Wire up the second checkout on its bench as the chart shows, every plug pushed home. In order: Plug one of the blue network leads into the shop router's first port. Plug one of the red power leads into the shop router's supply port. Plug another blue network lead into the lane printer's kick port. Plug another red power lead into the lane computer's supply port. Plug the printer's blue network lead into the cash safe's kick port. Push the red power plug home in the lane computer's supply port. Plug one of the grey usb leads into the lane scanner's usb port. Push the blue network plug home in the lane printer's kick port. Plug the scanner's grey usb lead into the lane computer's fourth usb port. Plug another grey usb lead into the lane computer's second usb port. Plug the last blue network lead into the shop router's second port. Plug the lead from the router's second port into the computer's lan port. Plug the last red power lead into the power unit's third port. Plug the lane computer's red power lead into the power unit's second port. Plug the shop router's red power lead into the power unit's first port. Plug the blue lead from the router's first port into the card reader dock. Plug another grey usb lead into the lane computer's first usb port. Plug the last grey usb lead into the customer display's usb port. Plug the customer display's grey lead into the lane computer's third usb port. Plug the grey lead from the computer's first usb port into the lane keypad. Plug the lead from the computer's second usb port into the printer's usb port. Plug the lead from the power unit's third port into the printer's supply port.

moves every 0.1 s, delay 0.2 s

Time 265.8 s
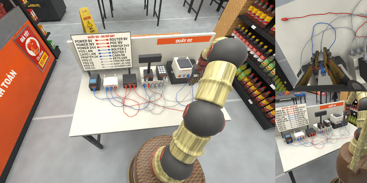C555 R608691408500600499401500511017e569563329

R493512520501492500500
R497509516
R498505512
hold
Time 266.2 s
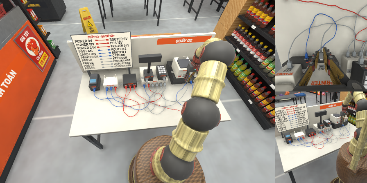C555 R603696418500600499400500490017e567569336

R499498500
R499497498501500500500
hold
R500498499
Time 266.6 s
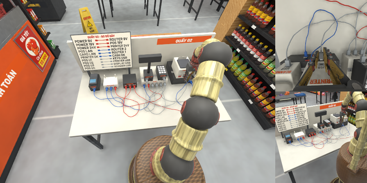C555 R603697420500600500400500490017e567572338

hold
hold
hold
R499500505
